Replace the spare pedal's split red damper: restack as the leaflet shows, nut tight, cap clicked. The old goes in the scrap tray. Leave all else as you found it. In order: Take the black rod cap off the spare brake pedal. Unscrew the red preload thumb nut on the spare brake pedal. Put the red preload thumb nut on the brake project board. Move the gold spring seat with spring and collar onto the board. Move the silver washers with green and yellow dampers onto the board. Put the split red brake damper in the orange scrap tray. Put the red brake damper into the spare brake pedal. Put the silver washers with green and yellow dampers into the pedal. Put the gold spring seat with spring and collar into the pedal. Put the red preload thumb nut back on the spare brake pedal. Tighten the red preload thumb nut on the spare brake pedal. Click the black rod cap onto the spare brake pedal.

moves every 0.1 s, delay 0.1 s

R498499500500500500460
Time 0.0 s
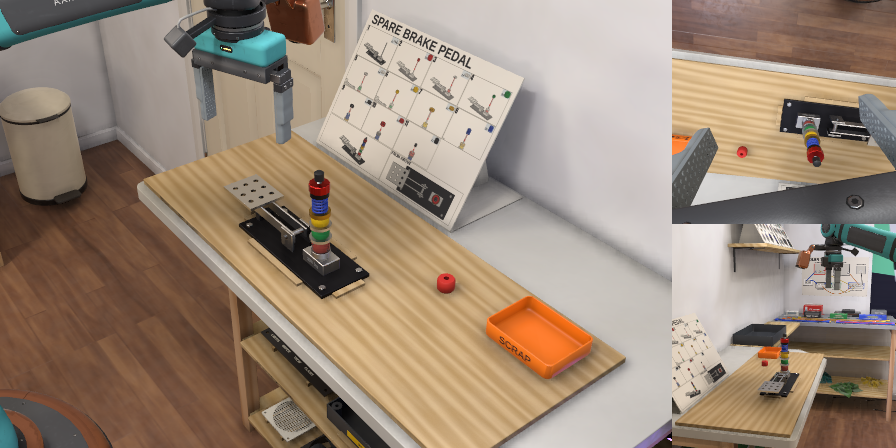C535 R469631489500600500416500554110

R499500502500503500460
R501501506500507500460
R504505516500517500473
R508510526500527500500
R511515538500539500500
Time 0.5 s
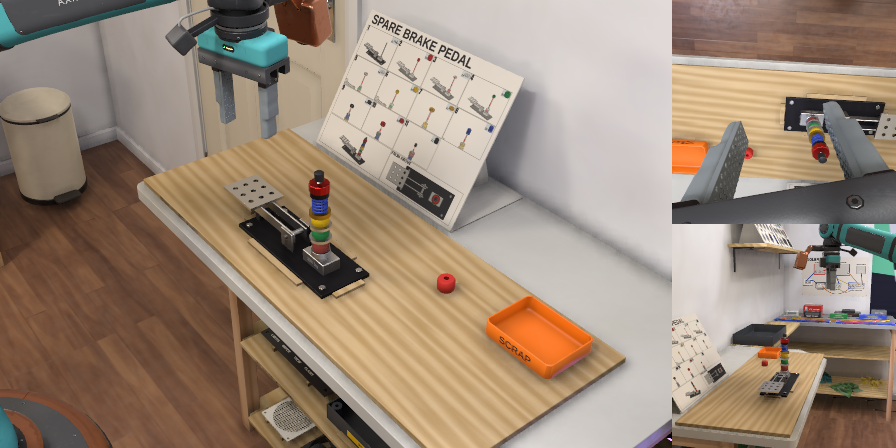C535 R471632492500600500422500563060

R514520547500549499500
R516523554500555499500
R518526557500558499500
R518529558501560499500
R518533557501560499500
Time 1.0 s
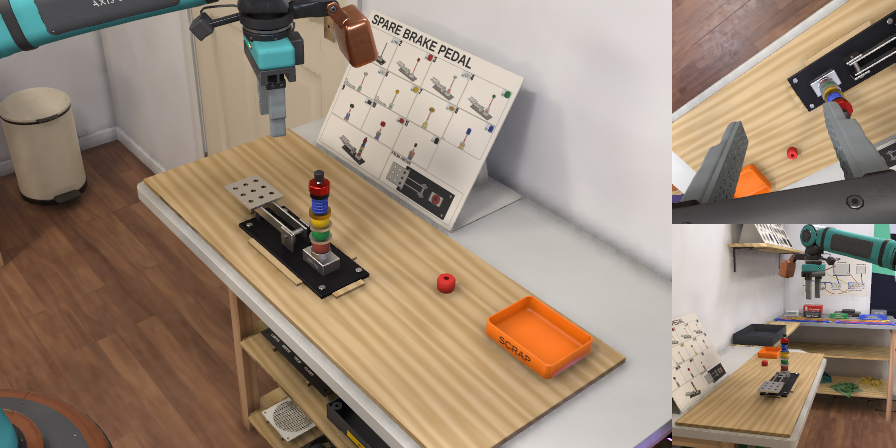C535 R477641511500600499480501598060

R517535557501560499500
R517537556500559500500
R516536552500555500500
R515533547500549500500
R511528537501539499500
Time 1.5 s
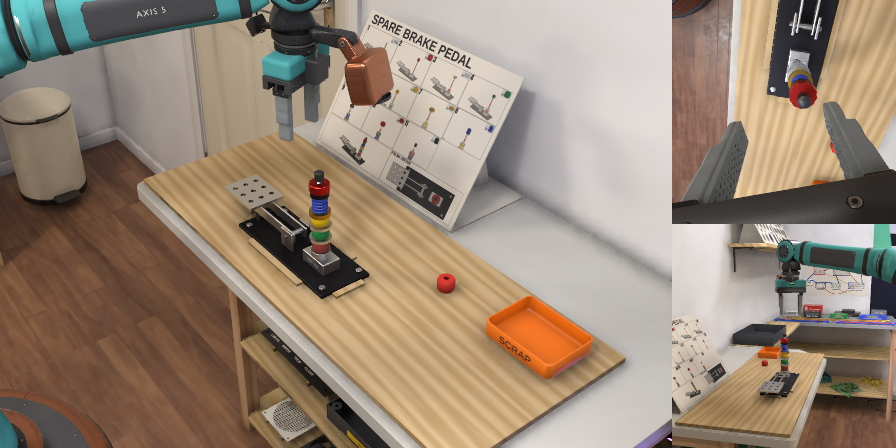C535 R485655534500600499557501582060

R508525527501528499500
R504520516501518500500
R501515509
R499511504500504500500
hold
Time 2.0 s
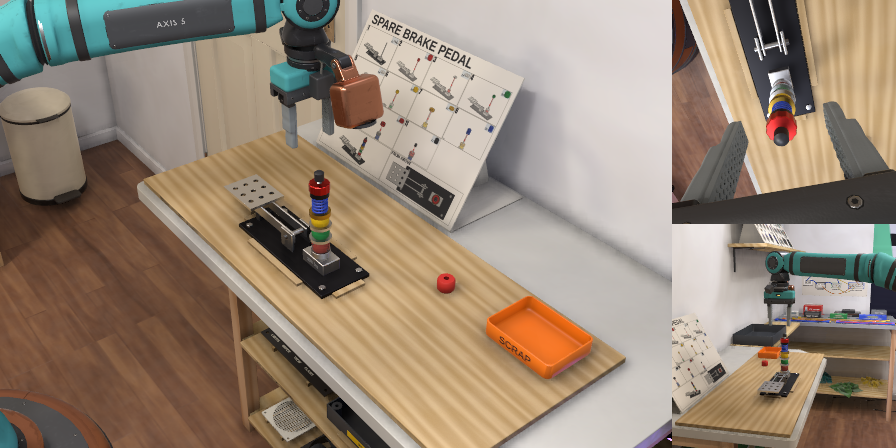C535 R488665543500600500581500559060

hold
R499499500
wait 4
R498497499
R497497499
hold
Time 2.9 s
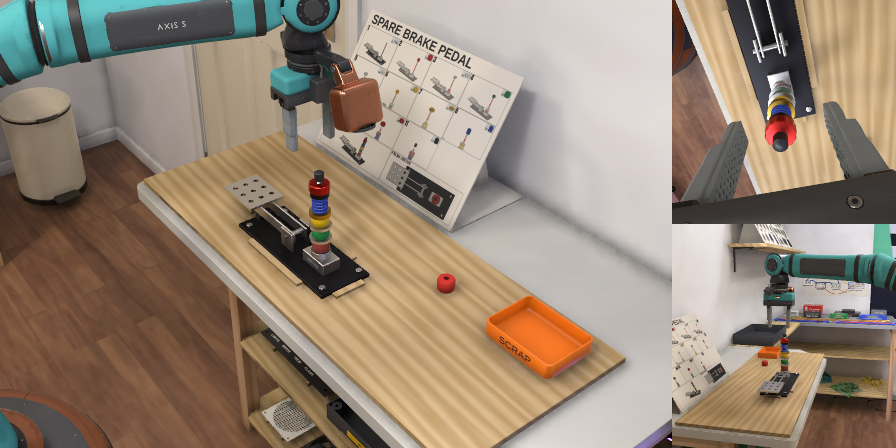C535 R488666543500600500581500559060

hold
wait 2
R500500496500500500476
R502502491
R505505482
R507509475
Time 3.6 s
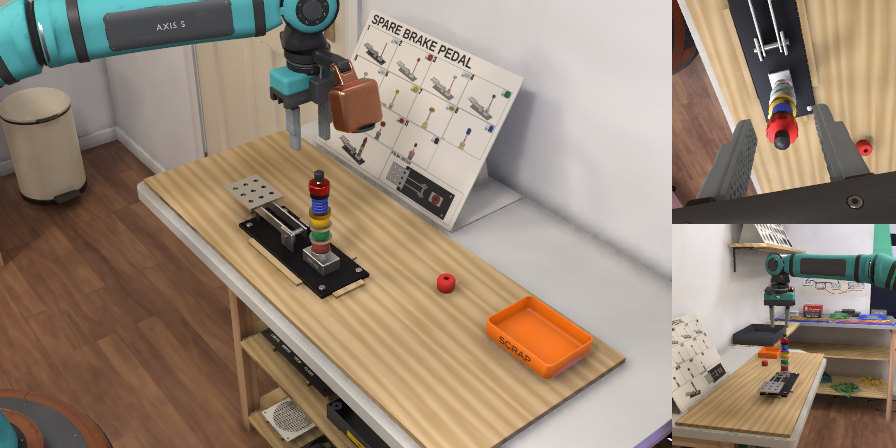C535 R488666542500600500581500559036

R507513474
R506516478
R503517486
R501516493
R500513497
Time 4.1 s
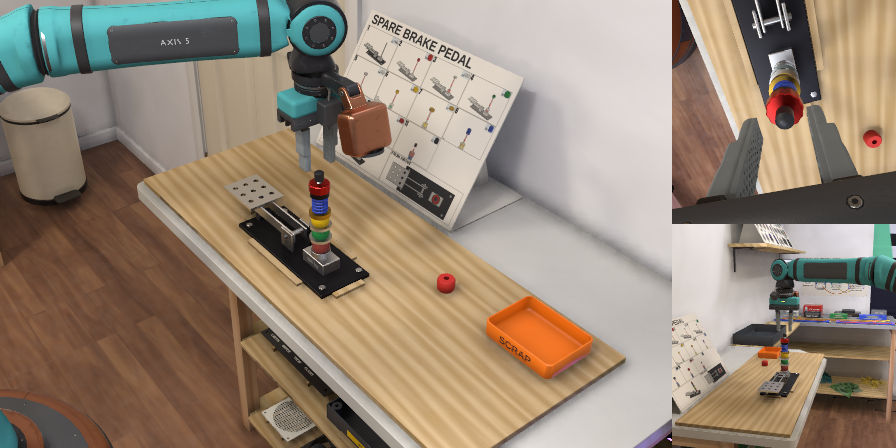C535 R491672533500600500581500559036

R499511499
hold
hold
hold
R499499499500500500464
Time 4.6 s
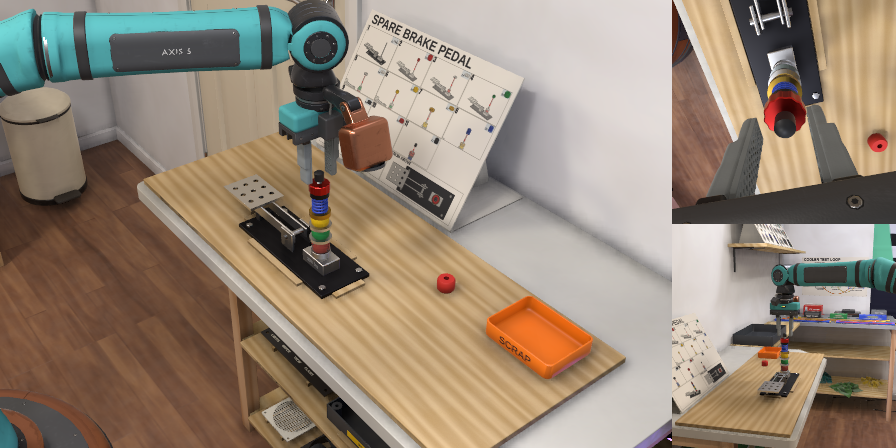C535 R491676533500600500581500559036

hold
hold
R498499499
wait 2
R498494499
R498489499
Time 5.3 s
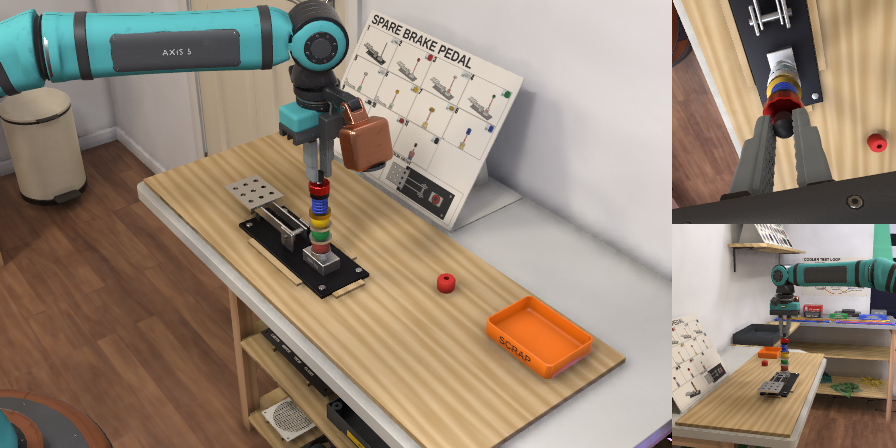C535 R491676533500600500581500559015

R498482499
R498477501
R498476508
R498476518
R498480534
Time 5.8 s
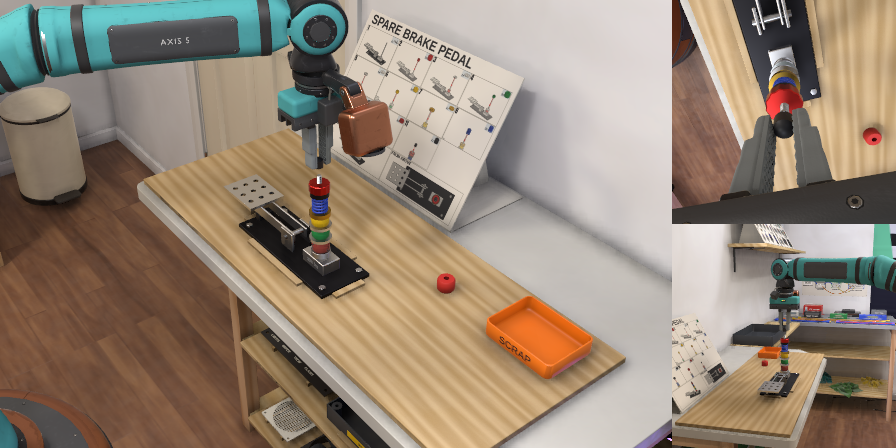C535 R491669534500600500581500559015

R498487547
R497498559
R497508563
R496518564
R497526562
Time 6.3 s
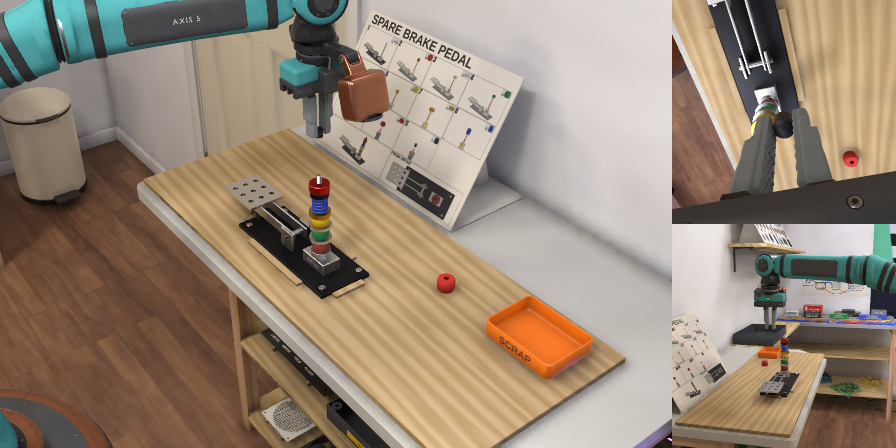C535 R491667554500600499581501559015

R497533559
R497539555
R497545550
R497551544
R497556536
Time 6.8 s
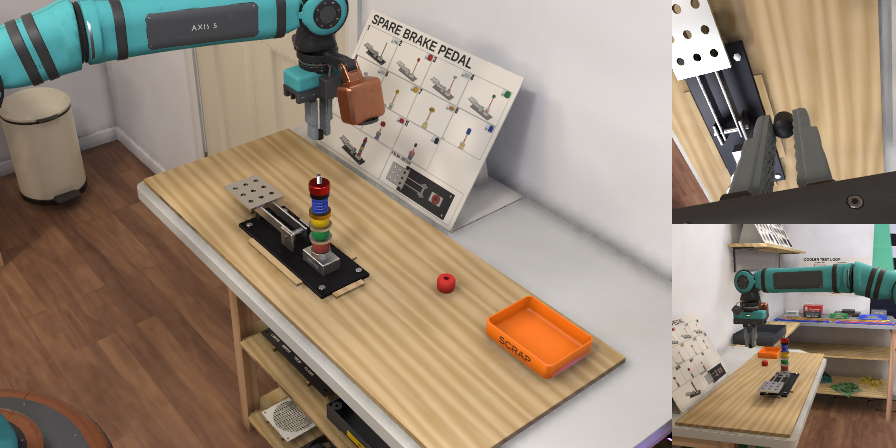C535 R491682576500600499581501559015

R497559529
R498560521
R498558515
R498551508
R498543504
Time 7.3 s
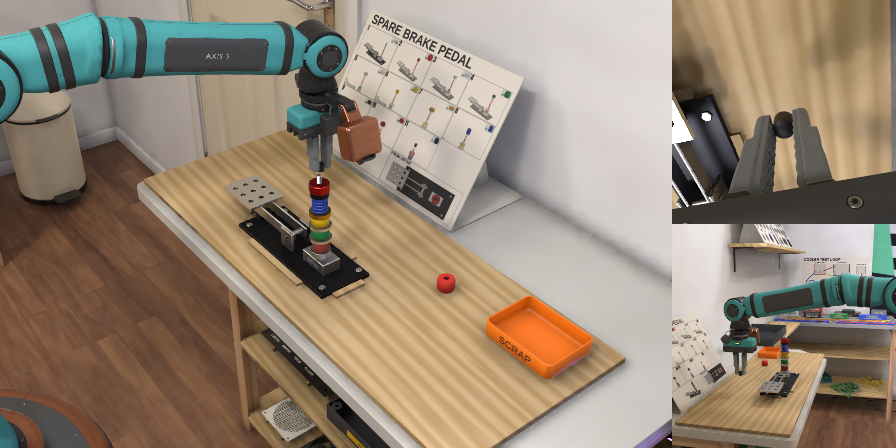C535 R490706587500600500581501559015

R498533502
R499525501
R499518500
R499512499
R499506499
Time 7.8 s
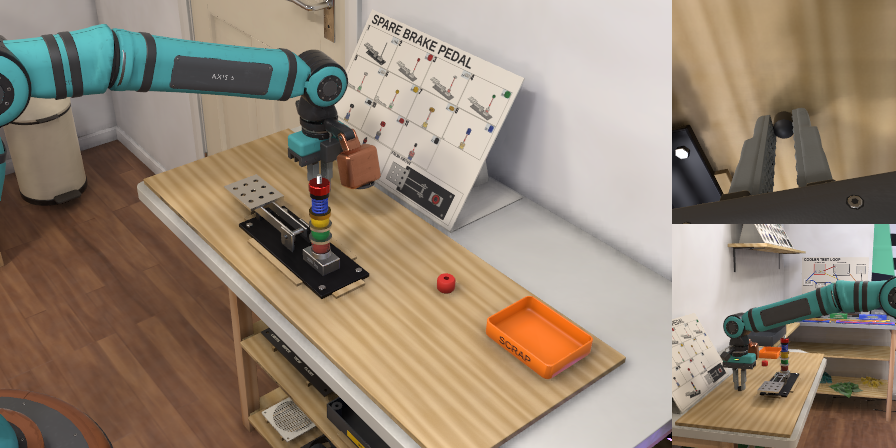C535 R490719587500600500581500559015

hold
hold
hold
R499499500500500500516
hold
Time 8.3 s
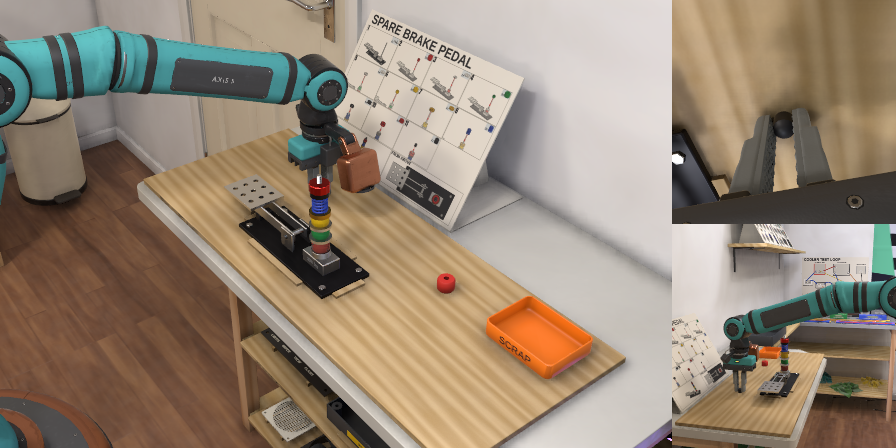C535 R490720587500600500581500559016

hold
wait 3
R498493500
R498487500
R498474499
R499462498
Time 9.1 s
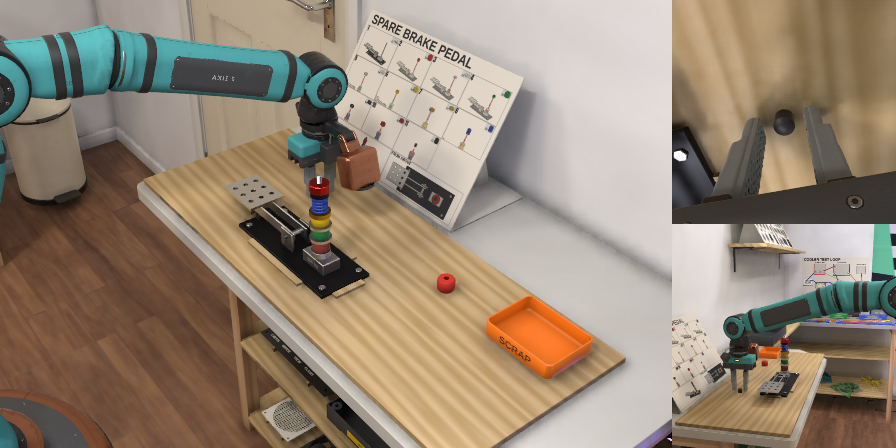C535 R490718587500600500581500559031

R499449495
R499440491500501500500
R499436485500506500500
R499435478500513500500
R500437470500524500500
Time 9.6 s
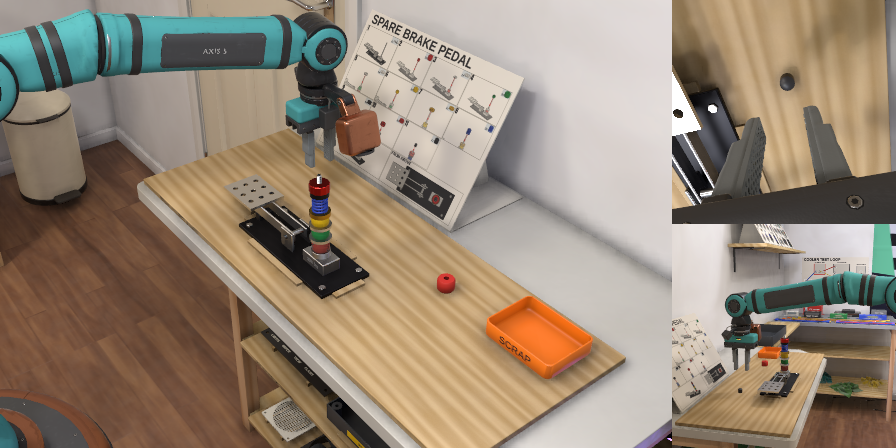C535 R490698584500600500583500556031

R500440464500534500521
R500445457500544500500
R500450451500551500500
R499457447500557500500
R500464444500561500500
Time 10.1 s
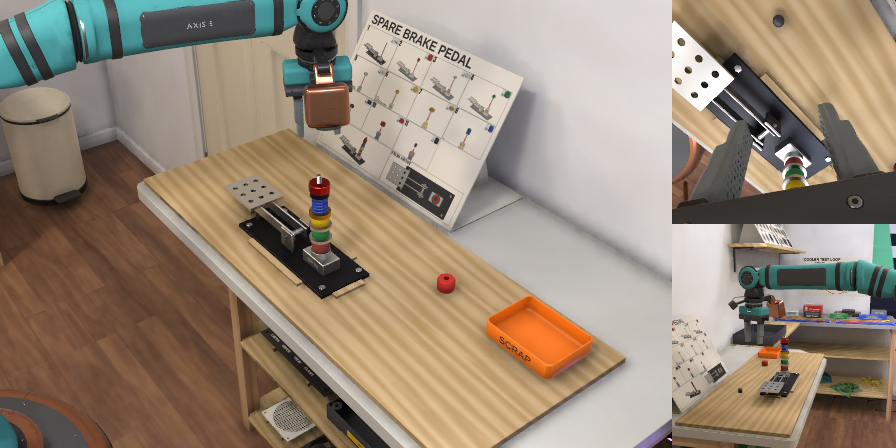C535 R491675569500600500600500506052

R500472443499563500500
R500478442499563500500
R500486443500562500500
R500494444500559500500
R500504450500546500500
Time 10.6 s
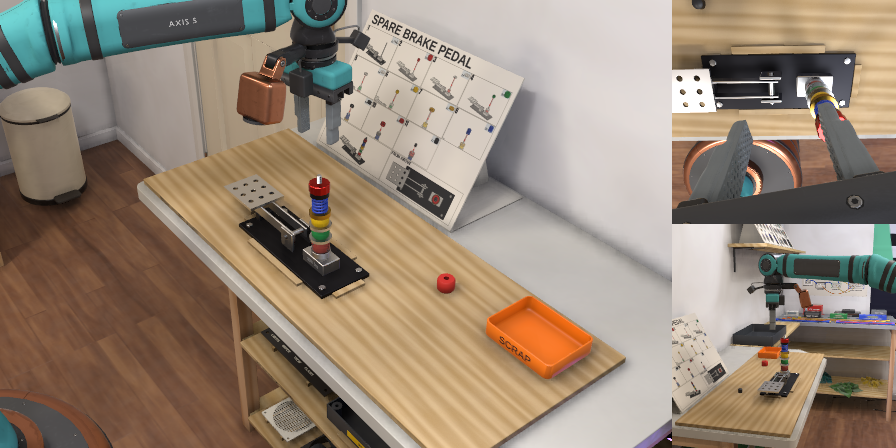C535 R491666546501600500569500428052

R500513459500531501500
R499524472500517501500
R499531484
R499530493
R499525497
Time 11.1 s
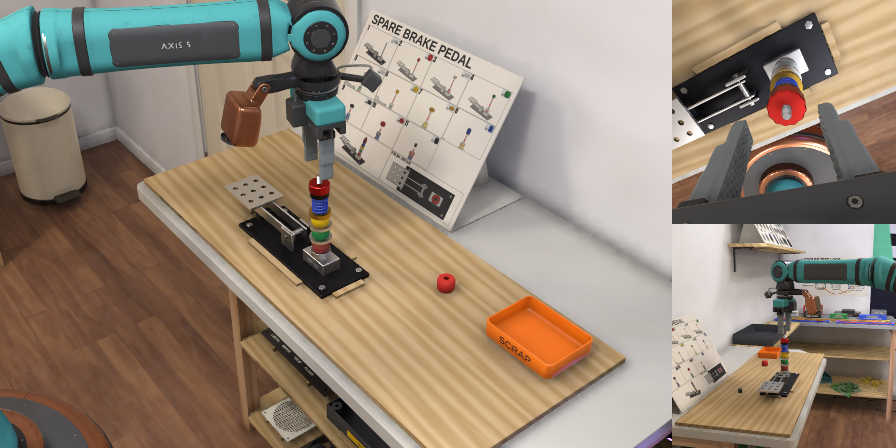C535 R491674533500600500539501408052

R499518499
R498513499
R498507500
R498502500500500500460
R499500500500500500460
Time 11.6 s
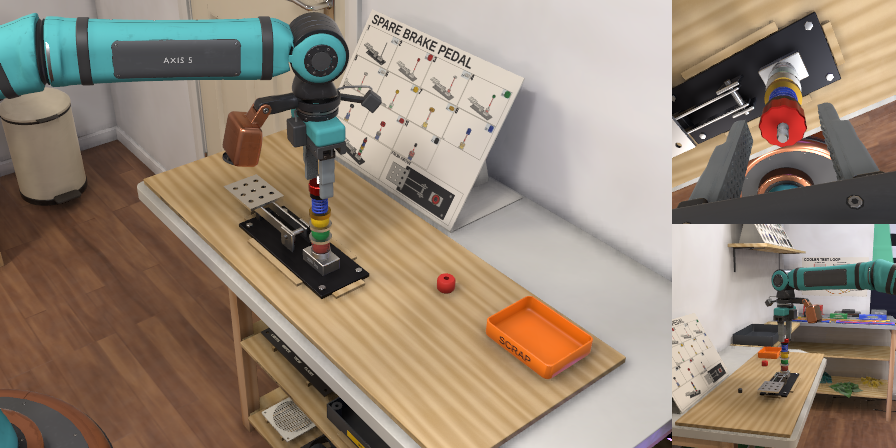C535 R491681533500600500539500408052

R499499500500500500460
R499499500500500499490
R499499500500500499490
R499499500500500499490
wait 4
R499499500499486500500
R499499500499471500500
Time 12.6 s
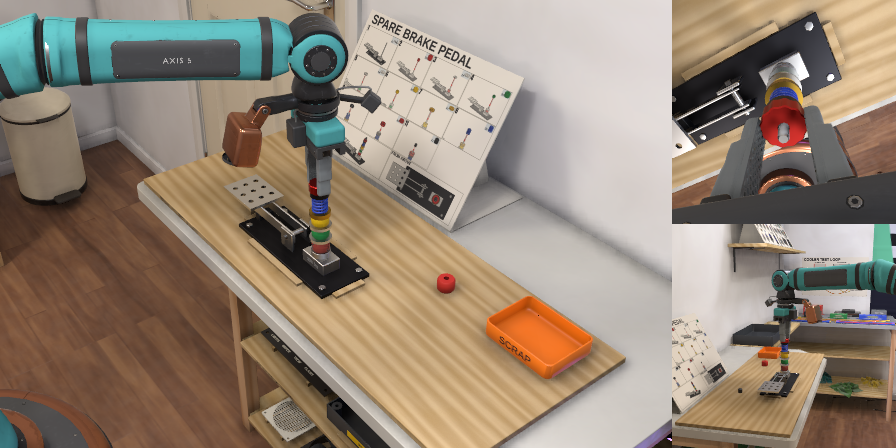C535 R491681533500600500539500408032

R499499500499452500500
R499499500500439500500
R499499500500431499500
R499499500500427499500
R498499500500425500500
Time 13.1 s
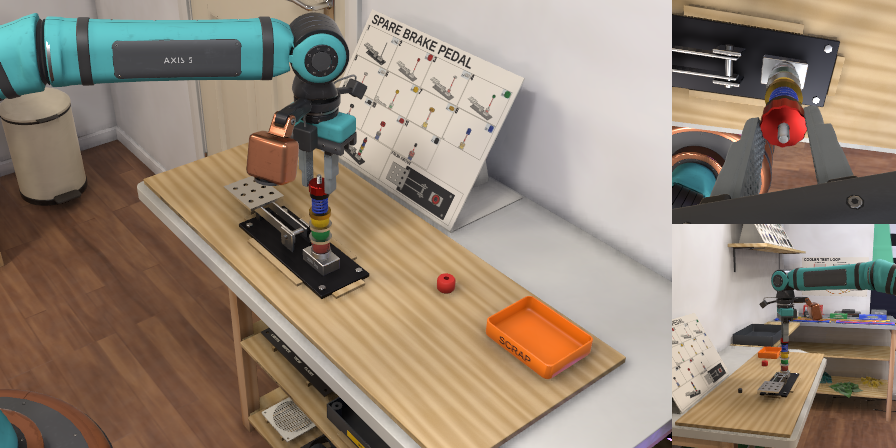C535 R491681533500600500590500456032

R498499500500425500500
R498499500500425500500
R498499500500425500500
R498499500500425500500
R498499500500425500500
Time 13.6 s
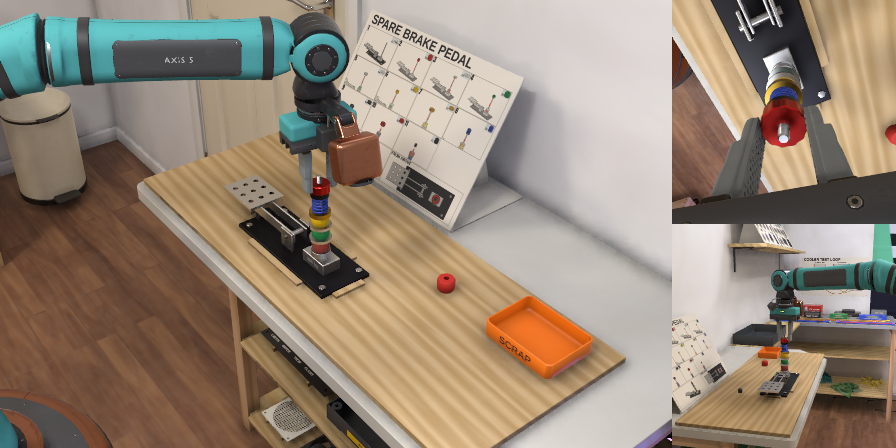C535 R492681533500600500584500554032

R497499500500425500500
R497499500500425500500
R497499500500426500500
R497499500500426500500
R498499499500426500500
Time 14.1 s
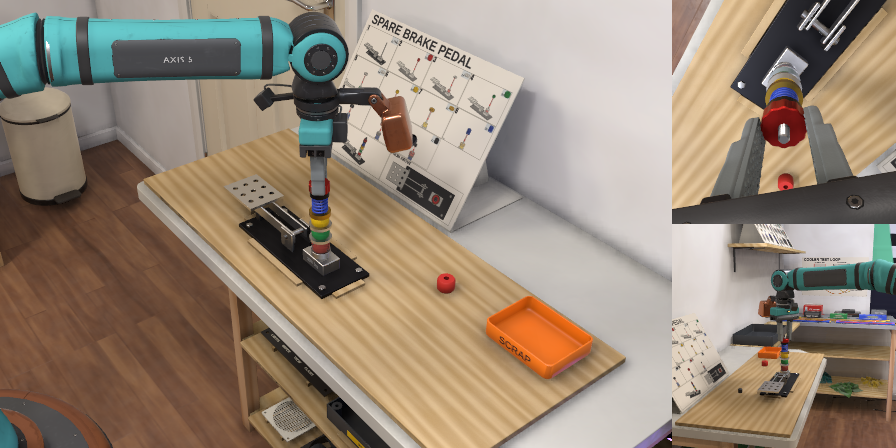C535 R491681533500600499496501600031

R498499500500425500500
R498499499500425501500
R498499500500425501500
R498499500500426501500
R498499500500426501500
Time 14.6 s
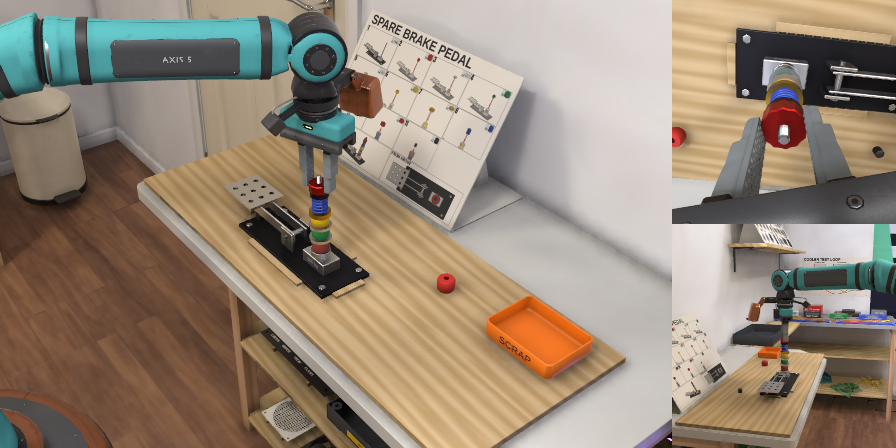C535 R491681533501600500412501548031

R498499500500426501500
R498499500500426501500
R498499500500425501500
R498499500499425501500
R498499500499425500500
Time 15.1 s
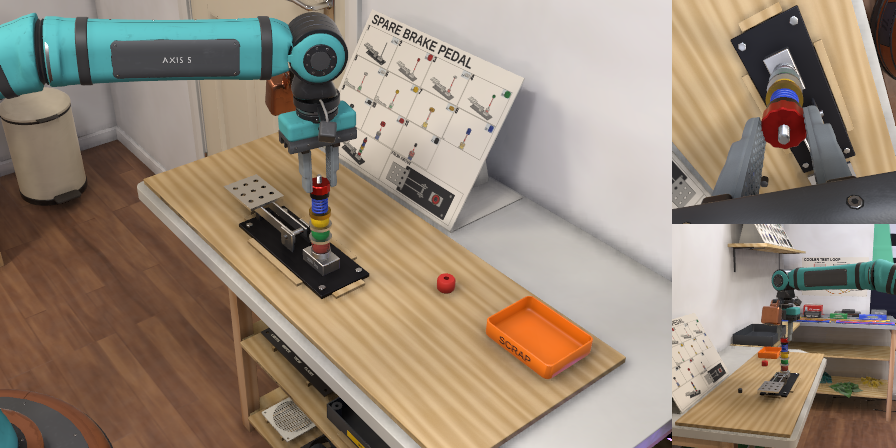C535 R492680533501600500414501449031

R498499500499427500500
R498499499499436500500
R497499499499447500511
R497499499499465500500
hold
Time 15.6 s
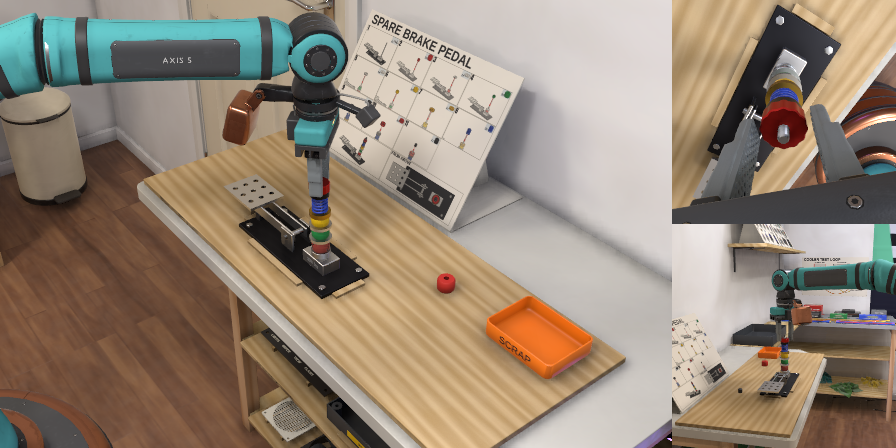C535 R491681533500600501486501401042

R499498500
R499498500500500500500
R499498500500513500500
R499499500500528500500
R499499500500547500500
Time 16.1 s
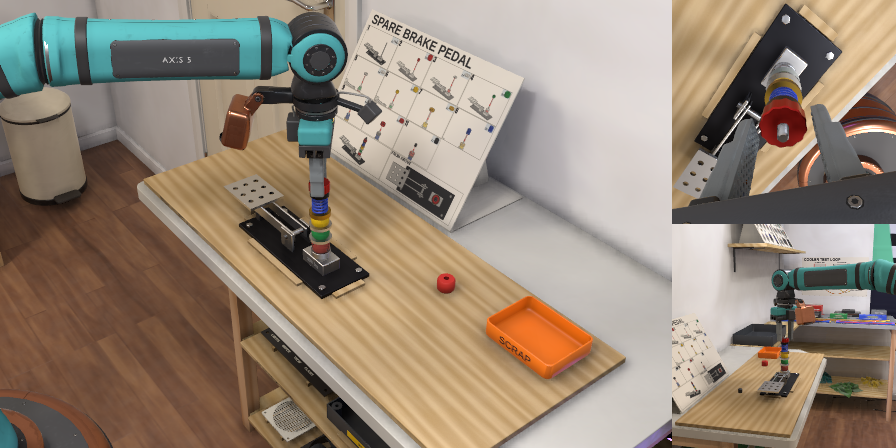C535 R491680533500600500490500400042

R499499500500560500500
R499498499500569500500
R498498499500572500500
R498498499501574500500
R498499500501574500500
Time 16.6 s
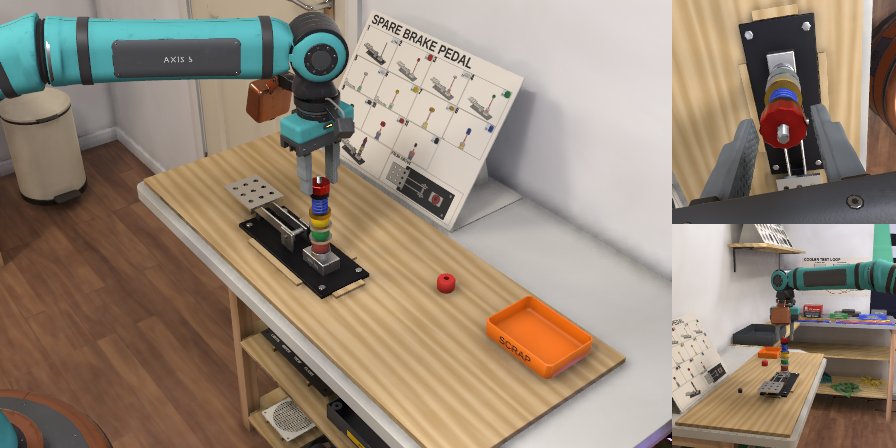C535 R491681533500600499419500442042

R499499500500575499500
R499499500500574499500
R499498500500574499500
R498498499500574499500
R498498499500574500500
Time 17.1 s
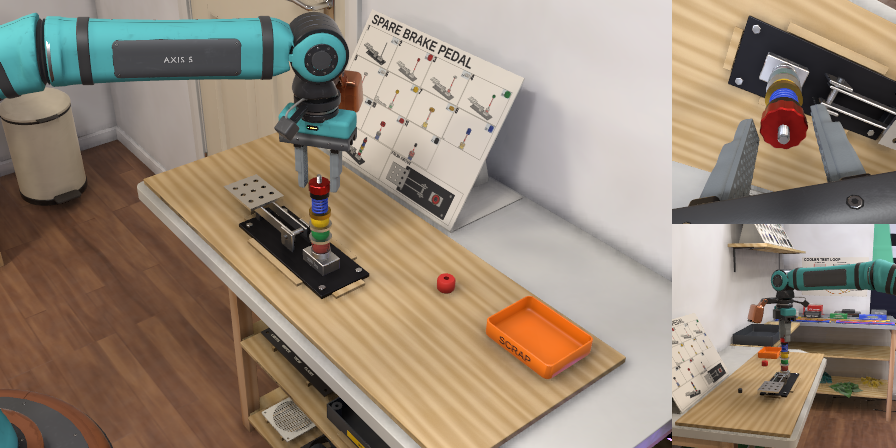C535 R491681533500600500408500540042

R498499500500575500500
R499499500500575499500
R499499500500574499500
R499498500500574499500
R498498500500574499500
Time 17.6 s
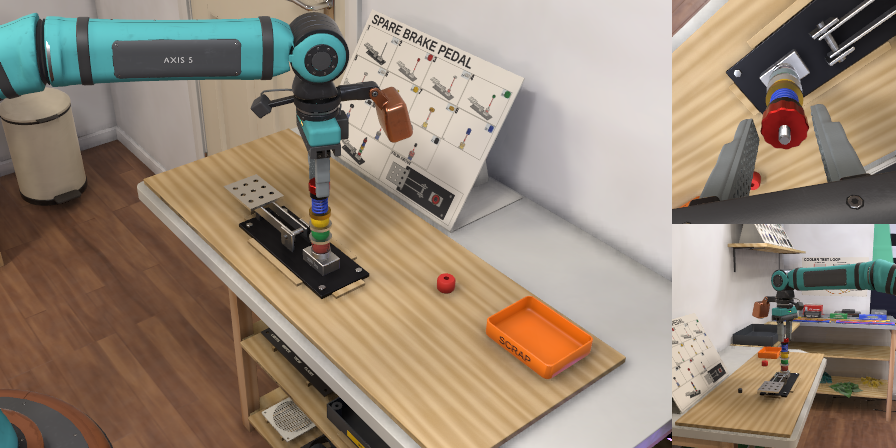C535 R491681533500600500487500599042

R498498500500574500500
R498498500500574500500
R499499500500574500500
R499499499500574500500
R499499499500574500500
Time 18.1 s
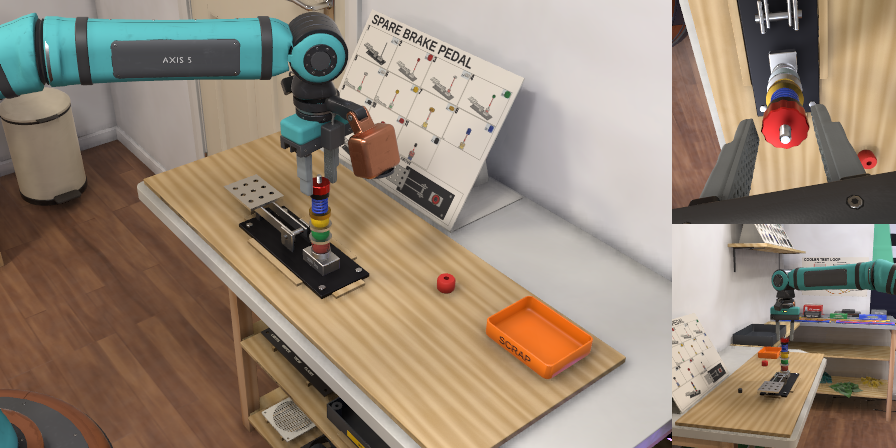C535 R491681533500600500579500562042

R499498499500575500500
R499498500500575500500
R499498500500574500500
R499499500500574500500
R498499500500573501500
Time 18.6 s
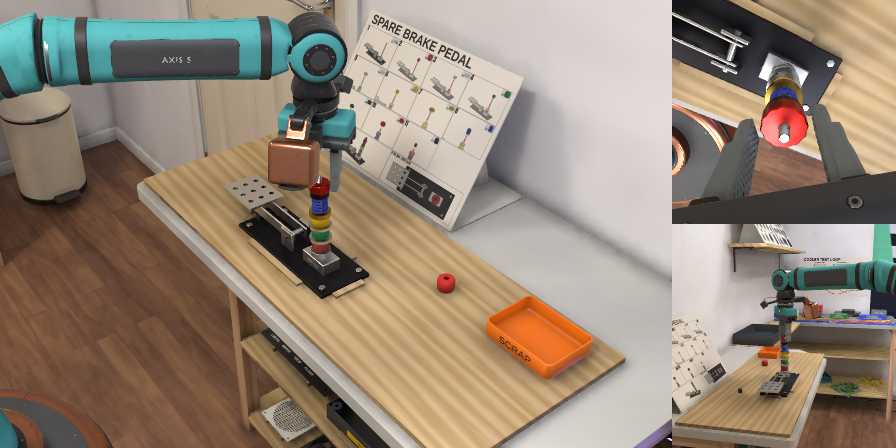C535 R491680533501600500593499464042

R498499500500565501500
R499499500500553500500
R499498500500535500500
hold
hold
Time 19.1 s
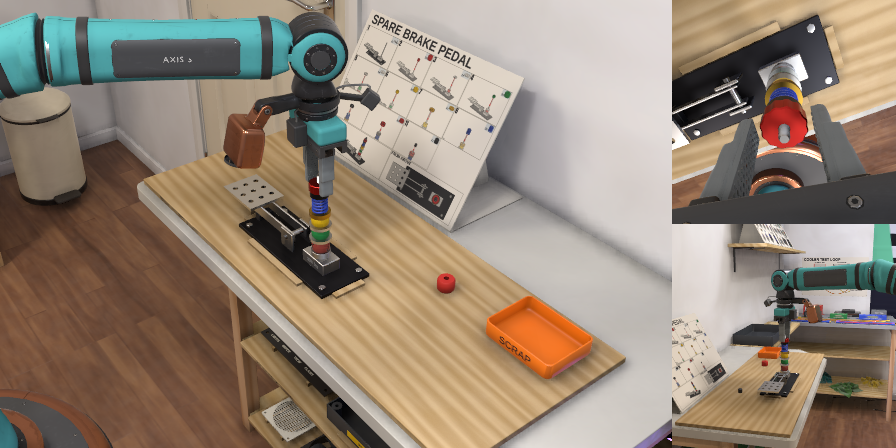C535 R491681533500600499542499409042

hold
hold
hold
R498499499500500500460
R498499499500500500460
R499499499500500500466
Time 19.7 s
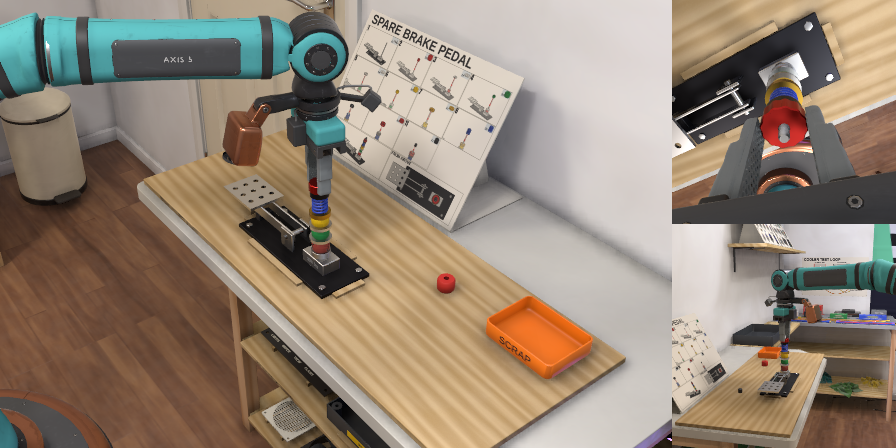C535 R491680533500600500539500408032

hold
R499499499500493500500
R498499500500480500500
R498499500500463500500
R498499500500446500500
R498499500500435500500
